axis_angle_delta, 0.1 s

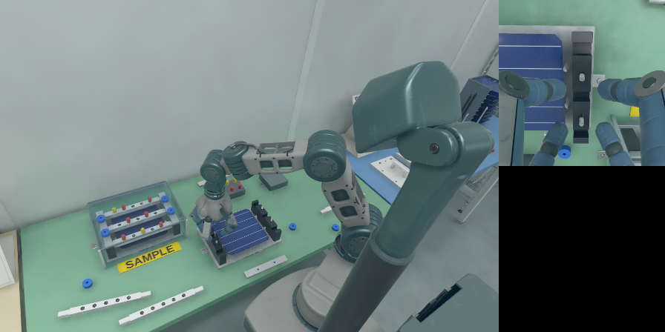R 422 146 104, 0 1 -100, 72 70 0, 53, tips 0 -36 157, 36 0 157, 0 36 157, -36 0 157. Base. Camera -150 453 921, 62 -45 -64, -52 -85 10

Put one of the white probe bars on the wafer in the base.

position: -0.7 1.2 3.1; rotation: 0.00 0.00 1.00 5.0; gripper: 5.4; thumb: 0.0 0.0 0.0; index: 0.0 0.0 0.0; middle: 0.0 0.0 0.0; ring: 0.0 0.0 0.0
base: 0.0 0.0 0.0
